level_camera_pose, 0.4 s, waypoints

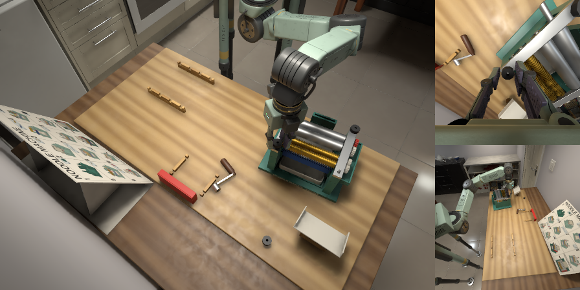R 138 635 430, 0 100 0, 96 0 27, 30. Base. Camera 795, -3 83 55, 100 3 0
R535659357500600500596500527030 B500500500

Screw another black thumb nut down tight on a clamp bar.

R535659357500600500532499595030
